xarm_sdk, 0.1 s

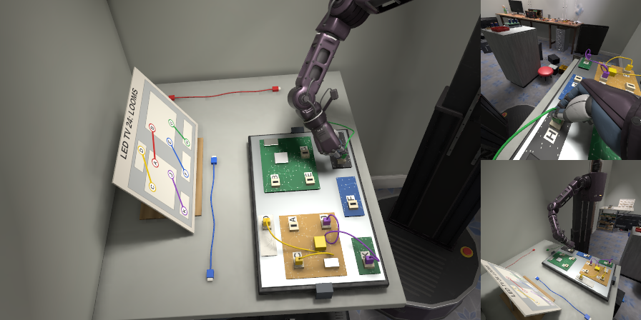R 238 -301 101, -44 36 -82, 73 67 -10, 0, tips 14 36 105, 14 46 106, 3 37 100, -8 35 47, -18 35 43. Base. Camera 1019 -71 1040, -50 -38 -78, -55 83 -6
arm.set_servo_cartesian([238.2, -301.2, 100.7, -173.1, -33.9, 128.6])
arm.set_gripper_position(0)
arm.move_thumb(13.9, 35.7, 105.1)
arm.move_index(14.5, 45.9, 106.3)
arm.move_middle(3.4, 37.4, 100.5)
arm.move_ring(-8.1, 35.4, 47.3)
arm.move_little(-18.2, 34.6, 43.4)
base.move(0.0, 0.0, 0.0)

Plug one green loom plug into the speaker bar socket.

arm.set_servo_cartesian([238.8, -304.6, 99.9, -173.7, -36.9, 127.2])
arm.move_thumb(13.2, 45.5, 101.8)
arm.move_index(15.9, 34.0, 101.9)
arm.move_middle(3.6, 37.1, 100.0)
arm.move_ring(-8.1, 35.2, 47.3)
arm.move_little(-17.7, 33.9, 43.2)
